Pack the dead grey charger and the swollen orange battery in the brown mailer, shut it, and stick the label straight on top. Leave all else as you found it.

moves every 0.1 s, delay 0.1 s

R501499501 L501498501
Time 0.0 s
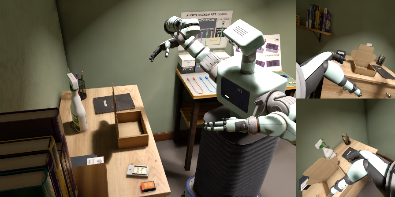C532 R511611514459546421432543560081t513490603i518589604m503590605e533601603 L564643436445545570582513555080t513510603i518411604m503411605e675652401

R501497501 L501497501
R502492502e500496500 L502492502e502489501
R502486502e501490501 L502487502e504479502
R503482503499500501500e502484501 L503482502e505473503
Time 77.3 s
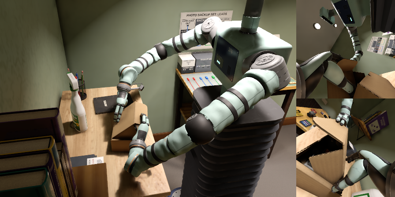C532 R468669479483596480486477404078t511494604i516584606m504585605e516627572 L492663456479533592465585462080t512520599i518424605m503425605e540617396

hold
hold
hold
hold
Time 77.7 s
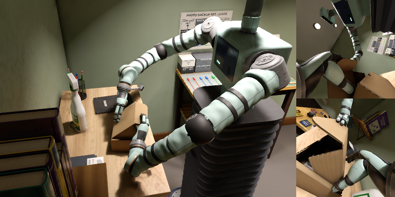C532 R468669479483597480486477404078t511494604i516584606m504585605e516627572 L492663456479533592465585462079t513516601i518424605m503425605e540617396

Li500509500
Li500514500
hold
Lt498498501
Lt497498501i499508500
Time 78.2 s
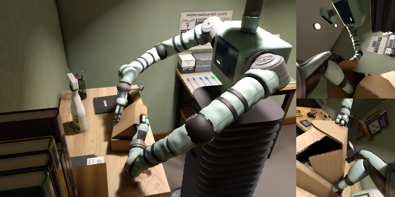C532 R468669479483596480486477404078t511494604i516585606m504585605e516627572 L492663457479533592465585462075t513516601i518430606m503426605e540617396

Li499506500
hold
hold
hold
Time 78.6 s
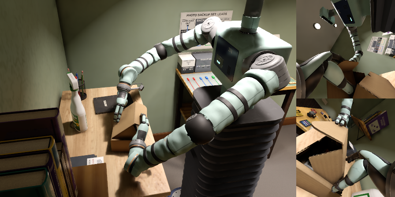C532 R468669479483596480486477404078t511494604i516585606m504585605e516627572 L492663457479533592465585462074t512515601i518430606m503426605e540617396

Lm500486500
Lm500479498
Lm500479498
Lm500479495
Lm500484495
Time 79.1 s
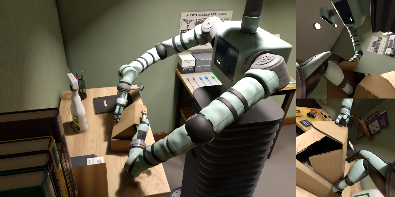C532 R468669479483596480486477404078t511494604i516585606m504585605e516627572 L492663457479533592465585462080t512516601i518430606m503400603e540617396

Lm500487495
Lm500490496
Lm501493498
hold
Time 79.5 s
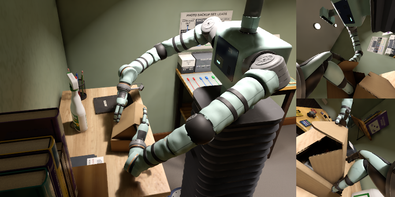C532 R468669479483596480486477404078t511494604i516585606m504585605e516627572 L492663457479533592465585462080t511516601i518430606m503387598e540617396

hold
L499499502496502494500
L498498504493503488500
L497499505491501490500
L496500505491499493500
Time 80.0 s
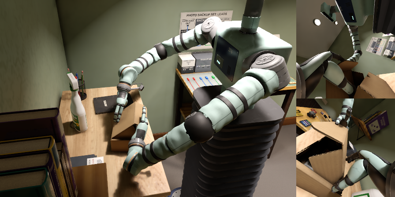C532 R468669479483597480486477404078t511494604i516585606m504585605e516627572 L492663457485542590474586456080t511516601i518431606m504386598e538613396

L496500504491498494500
L495500503490498495500e494483501
L494499502489498494500
L493499502489497494500
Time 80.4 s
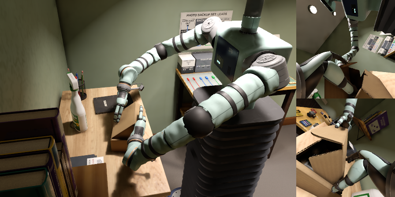C532 R468669479483596480486477404078t511494604i515585606m504585605e516627572 L490664458488555583483581444080t512516601i518433606m504386598e536606395

L495499502493498496500
hold
hold
L499498501493500498500
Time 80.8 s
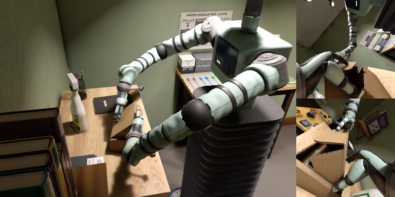C532 R468669479483596480486477404079t511494604i515585605m504585605e516627572 L489664458488560579487578439080t512516601i518434606m504386598e536604395

L498497501487500497500
L496496502485500498500
L496496502484498500500
L497496501483497503500t499498501m500499499
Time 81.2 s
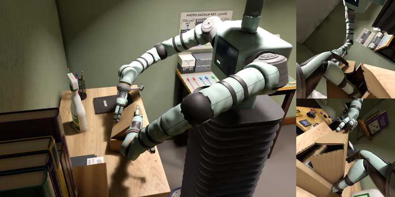C532 R468669479483596480486477404078t511494604i515585605m504585605e516627572 L488664457490573568489567426080t511516601i518434606m504386598e534593394

L497496500483497506500
L498497499487497507500t499497501
L499497500492498507500t500496502
L499497500494498508500t501495502
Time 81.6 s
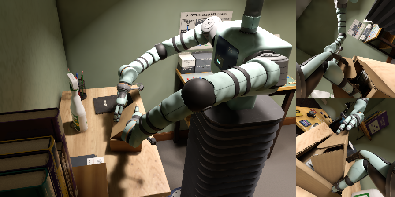C532 R468669479483596480486477404078t511494604i515585605m504585605e516627572 L487663457480584550487548413080t511514602i519433606m504385597e535584393

L499498499494498508500t501494502
L499498499495498508500
R502504501 L500497500496499509500e503495496
L500498500496498510500
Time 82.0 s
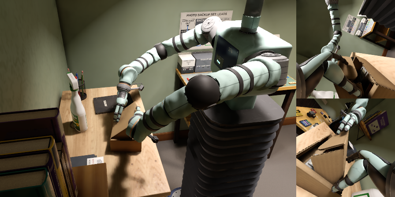C532 R468669479483596480486477404078t511494604i515585605m504585605e516627572 L487662456468584543483540410080t512511603i519432606m504385597e537581390

L500498500496498509500
L500498500498499505500
hold
hold
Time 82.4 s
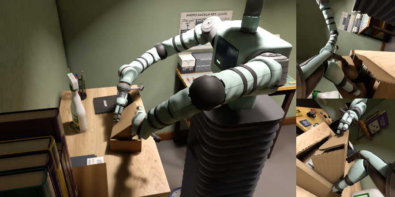C532 R468669479483596480486477404078t511494604i515585605m504585605e516627572 L487662456460583540481535408080t512510603i519432606m504385597e539581388

hold
hold
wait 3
R503503501496497503500 L500500500497498507500
R505501501494494505500 L500499500494496514500
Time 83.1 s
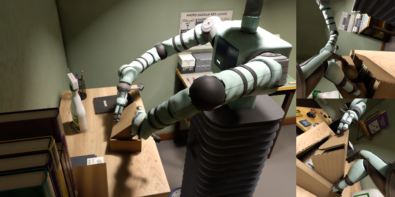C532 R468669479482596478488475404078t511494604i515585605m504585605e517627572 L487662456456581538481533408080t512510603i518432606m504385597e540581387

R505501501492493504500 L502499500494495517500
R505501502492492502500 L503499500494495517500
R505501502493491501500 L504500499494494517500
R505501501494490502500 L505502499495494517500
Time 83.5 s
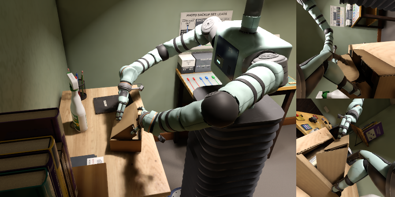C532 R469668480481592467499466406078t510495604i515586605m504585605e519630574 L487661456434571526481518403080t512509603i518432606m504385597e549592377

R505502501496490502500 L505504498496495517500
R505502500498490502500m500498499 L505506498497495518500
R505503499501492503500 L505507498497494517500
L503505499498496510500
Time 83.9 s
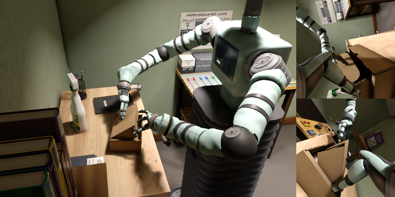C532 R471668480482591463512465407078t511494604i515586605m504584605e519630574 L489664455417553516485508401080t512509604i518432606m504385597e564615372

R502503500500498501500 L501501500
hold
hold
R500499500500500500500 L500499500500500500500
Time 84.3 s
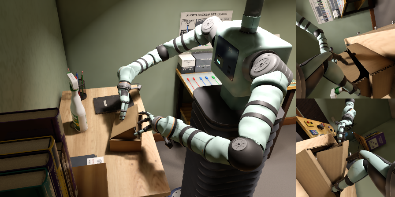C532 R471668480481591464514466407078t511494604i515585605m504583605e519630574 L490664455415551515486507401080t512509604i518432606m504385597e566618372

hold
Rm500502501
hold
Rm500499500
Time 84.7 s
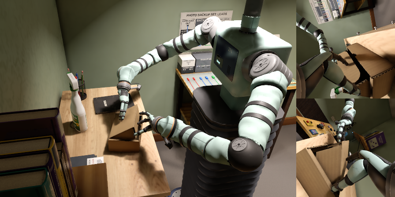C532 R470668480481591464513466407078t512494604i515585605m504585605e519630574 L490664455415551515486506401080t512509604i518434606m504385597e566618372

R503501501t501500500m500501500 L501500502500500501500
R505503500500498501500 L501502502500499503500
R506505500501497501500 L500503502501497504500
Rm500498500 L500502501501498503500
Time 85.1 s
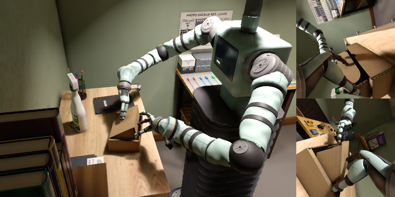C532 R471668480480591465515467407079t510494604i514586605m503585605e519630574 L490665455413547513488506401080t512509604i518435606m504385597e569622372

R504504501500498500500
hold
R503503500
R503503500500499500500 L500500501
R503504499502499500500 L499503501500502500500
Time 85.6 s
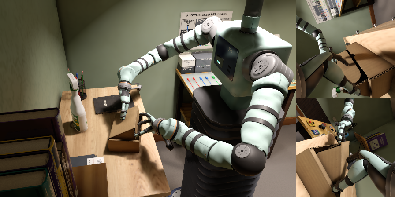C532 R471668480480591465515467407078t510494604i514586605m503583605e519629574 L490665455413547513488506401080t512509604i518435606m504385597e570624373

R503505499504499500500 L500505500
R503505498505498500500 L502505499500501499500
R503505498506497500500 L505504500499499498500
R504505498507496500500 L506502500499498497500
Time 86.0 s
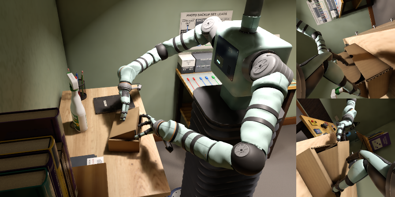C532 R472669480479593470517474405077t509495604i514586605m503583605e516627572 L491668454413548515486505401080t512509604i518435606m504385597e570623373

R504505498509496501500m500502500 L507499499500498498500
R503505498510497501500 L512496497500499499500
R503505498510498502500 L515493494
R504504498513498503500 L514489484i500501500
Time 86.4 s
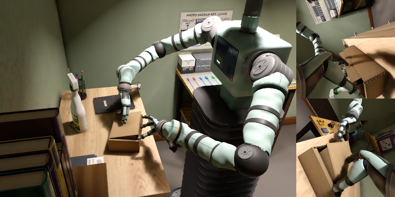C532 R472671479478596484522489403078t510494604i516585606m503585605e513622569 L496667452414550512489504401080t512509604i518436606m504385597e574623370

R504504498515498503500 L511486475
R503503499515498503500i502500500 L504483467
R502501499512499503500 L498484468
R501502500507500501500t500499500i502500500 L497490481
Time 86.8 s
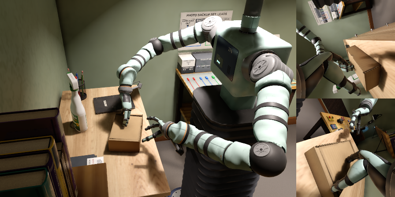C532 R473671479473596502523509403078t513494604i515585605m503585605e508615564 L498661439414550512489504401080t512508604i518436606m504385597e579610363

Rt500499500m500501500 L499496495
Ri503501500
hold
R501504502
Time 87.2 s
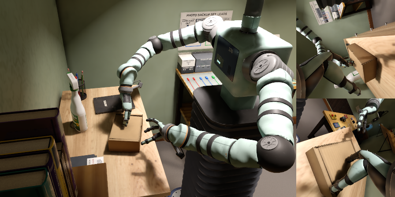C532 R473671479473596504523510403080t512493604i515586605m503586605e508615564 L498660438414550512488504401080t512508604i518436606m504385597e579608363

Ri504500500
Ri504499500m501500501
Ri505499500 L501500501
Ri505499499
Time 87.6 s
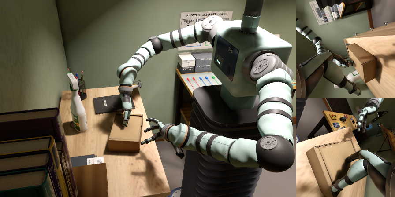C532 R473671479473596504523510403079t513493604i516585605m504585605e508615564 L498660438414550512488505401080t512508604i518436606m504385597e579608363

Ri505500499
hold
Rt500501500i504497499 Lt501497500i500503499m500508504
R502503501t500507500i501491501m500494500 L498498498503498499500t501491501i500506500m500532508
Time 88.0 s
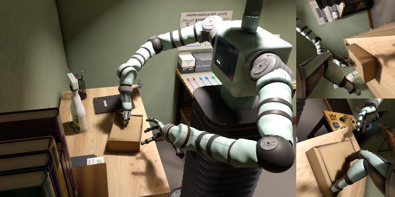C532 R473671479473596503523510403080t513493604i517587604m504586605e508615564 L498660438414550512489505401080t512508604i518437606m504387598e579608363

R502501501t500513500i500485502m499489500 L496498494506494498500t501486501i500506500m500536508
R501498502t500512500i500481502m500488500 L493498490509491497500t500486500i500505500
R501495503t500511500i500482502m500489500 L491498487512489496500t500488500m500512500
R501493502t500512500i500486501m500488500 L490498487513488496500t500489500i500502500m500510500
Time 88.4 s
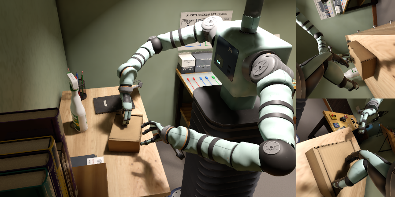C532 R473670479473596505523511403053t513506605i518570605m503574605e508614564 L495660433415553509501519402047t513493604i518443605m504422606e583614363

R501490502t500513500i500488500m500488500 L490499486513488496500t500488500m499512500
R501488503t500511500i500495500m500488500 L491498486513488496500t500489500m499512500
R500488504499501500500t500504500i500494500m500494500 L491498485513488496500t500490500m500512500
R499490506498503499500t500503500m500496500 L491499486514488496500t500497500m500513500
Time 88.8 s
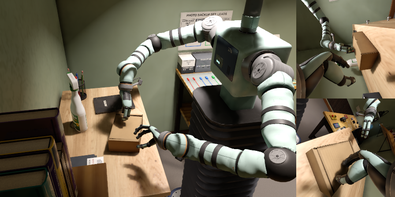C532 R473666480473596505523511403031t513518605i518561606m504562606e507612565 L491660427418556505518535408030t513482605i518444606m503433606e589621365

R499493508498504499500t500505499i500494499m500498499 L490499486513487496500t500497500m500506500
R499495510498504499500t500500499i500499500m500499500 L490498486513487496500m500506500
R499495510498504499500t500501500m500499500 L490498486513488496500t500495499i500503499m500500499
R499496510498504499500t500499500 L490498486513488496500t500499500i500499500m500501500
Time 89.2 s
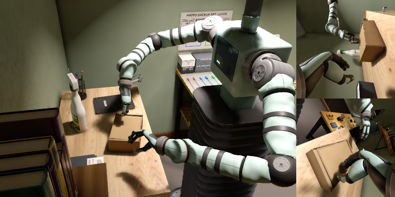C532 R472663483475597503517508402026t513520604i517558605m504559605e508612569 L485660419421562503539553425020t513477605i518445605m503443606e592630369

R498496510498504499500 L490498486513487496500i500499500m500501500
R499496509498504499500 L490498486513487496500i500499500
R499496508498503499500 L490498486513488496500
R499496508498503499500 L490498486513488496500
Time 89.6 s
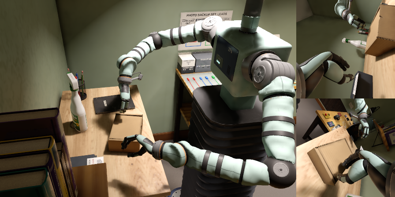C532 R471662486477597502512505401026t513520604i517558606m504559605e510612573 L481660413425566502554562443020t512477605i518444605m503444606e594638375

R499497508499503499500 L490498485513487496500
R500497507499503499500 L490498485513487496500
R500497506499503499500 L490498486513488496500
R500497505499502499500 L490498486513488496500
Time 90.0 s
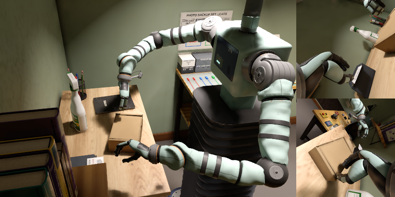C532 R470661490478598501507503400026t513520604i517558606m504559605e511612576 L476660405430571503568568472020t512477605i518445605m503444605e594647383

R500497504499501499500 L490498486512487496500
R500498503499501500500 L492498488510489496500
L495498492508492497500
R501498501 L497498496504496499500
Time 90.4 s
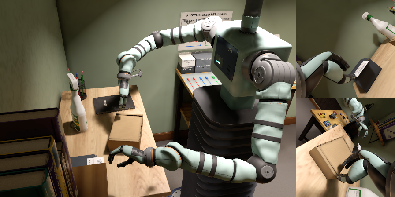C532 R470661491479598500505502400026t513520604i517558606m504559605e511612577 L472660400434575504574567494020t512477605i518445605m503444605e591653391

hold
hold
hold
hold
hold
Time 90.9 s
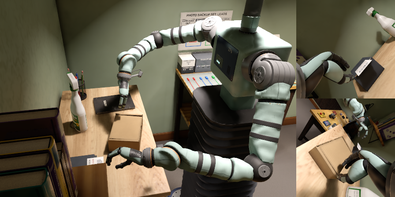C532 R470661491479598500505502400026t513520604i517558606m504559605e511612577 L472660399433575504574567495020t512477605i518445605m503444605e591653392

L501497501
hold
hold
L498504502501499504500
L494510504501499508500
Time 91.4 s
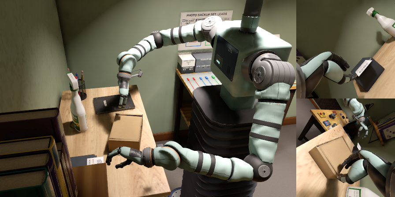C532 R470661491479598500505502400026t513520604i517558606m504559605e511612577 L472660399433574504574567495020t512477605i518445605m503444605e591654393

L489516506501500512500
L487520506501500514500
L487517505501500512500
L488513504501500508500
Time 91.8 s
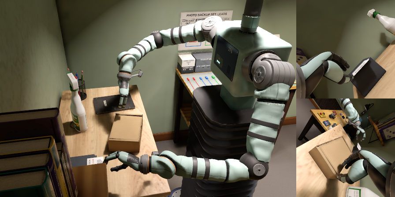C532 R470661491479598500505502400026t513520604i517558606m504559605e511612577 L465669402420559505559581497020t512477605i518445605m503444605e587655395

L488507502500500505500
L489503501
L494500500
hold
